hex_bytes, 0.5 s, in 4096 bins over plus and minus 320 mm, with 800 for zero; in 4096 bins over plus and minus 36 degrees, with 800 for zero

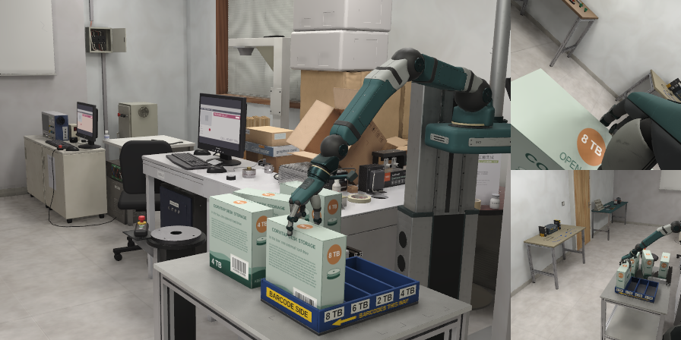R 134 455 1521, 1 100 -1, -83 0 -56, 53, tips 14 0 124, 14 92 125, 6 45 63. Base. Camera 696, 0 19 98, 100 -1 0

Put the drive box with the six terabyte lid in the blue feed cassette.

8008008008008008005FB8057DE7FE8068277FF8007F383C800800800
